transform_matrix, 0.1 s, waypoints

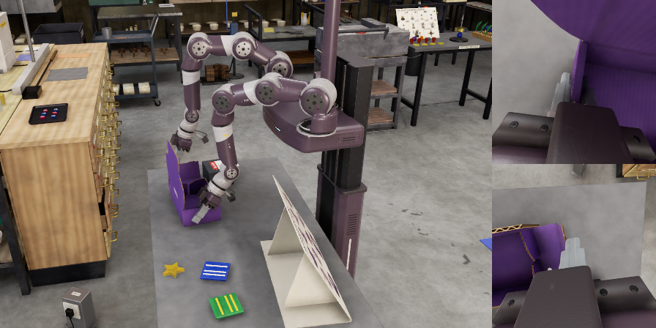R 469 -292 124, 36 -9 -93, 4 -99 11, 0. L 450 18 30, 62 5 -78, 5 -100 -3, 14. Base. Camera 693 1549 1026, -25 -86 -45, -96 28 -1
right matrix: 0.933 0.038 0.357 0.469 0.075 -0.993 -0.091 -0.292 0.351 0.111 -0.930 0.124; gripper: 0.000
left matrix: 0.782 0.049 0.621 0.450 0.019 -0.998 0.055 0.018 0.623 -0.031 -0.782 0.030; gripper: 0.014
base: 0.000 0.000 0.000

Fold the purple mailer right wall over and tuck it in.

right matrix: 0.898 0.030 0.438 0.465 0.061 -0.997 -0.056 -0.256 0.435 0.077 -0.897 0.135
left matrix: 0.755 0.055 0.653 0.451 0.014 -0.998 0.068 0.020 0.656 -0.042 -0.754 0.022; gripper: 0.010
base: 0.001 0.001 0.000
